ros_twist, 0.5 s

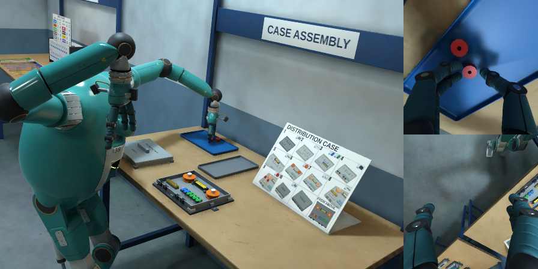R 298 -400 381, 1 0 -100, 0 100 0, 126, tips 0 -75 146, 12 74 147, -12 74 147. L 409 621 26, -1 1 -100, 6 -100 -1, 31, tips 0 25 145, 12 -23 147, -12 -23 147. Base. Camera 678 -1378 780, -15 93 -34, 98 19 9

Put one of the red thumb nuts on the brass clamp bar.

right_twist: {linear: {x: 0.000, y: 0.000, z: 0.000}, angular: {x: 0.00, y: 0.00, z: 0.00}}
right_gripper: {position: 0.126}
right_thumb: {thumb_x: 0.000, thumb_y: 0.000, thumb_z: 0.000}
right_index: {index_x: 0.000, index_y: 0.000, index_z: 0.000}
right_middle: {middle_x: 0.000, middle_y: 0.000, middle_z: 0.000}
left_twist: {linear: {x: 0.000, y: 0.001, z: -0.001}, angular: {x: 0.00, y: 0.00, z: 0.00}}
left_gripper: {position: 0.019}
left_thumb: {thumb_x: 0.000, thumb_y: -0.014, thumb_z: 0.000}
left_index: {index_x: 0.000, index_y: 0.015, index_z: 0.000}
left_middle: {middle_x: 0.000, middle_y: 0.015, middle_z: 0.000}
cmd_vel: {linear: {x: 0.000, y: 0.000}, angular: {z: 0.000}}
